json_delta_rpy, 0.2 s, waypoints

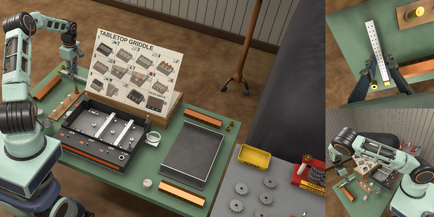R 621 172 35, 0 0 -100, -100 6 0, 21. Base. Camera -604 -692 1241, 69 20 -70, 35 -93 8

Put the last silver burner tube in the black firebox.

{"arm": {"position": {"x": -2.5, "y": 0.3, "z": 38.5}, "rotation": {"roll": 0.0, "pitch": 0.0, "yaw": 1.3}, "grip": 0.11}}
